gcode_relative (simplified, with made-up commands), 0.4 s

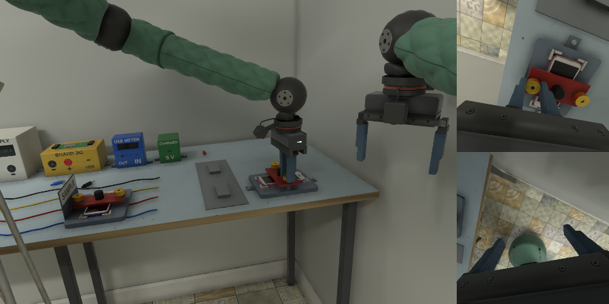R 700 -239 920, 0 0 -100, 0 -100 0, 110. L 752 21 809, 0 0 -100, 53 85 0, 25. Base. Camera 113 -374 1131, 69 65 -32, 67 -74 -6

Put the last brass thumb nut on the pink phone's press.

T2 G91 G1 X0.0 Y0.1 Z0.0 A-0.4 B-0.1 C-2.6 S0.0
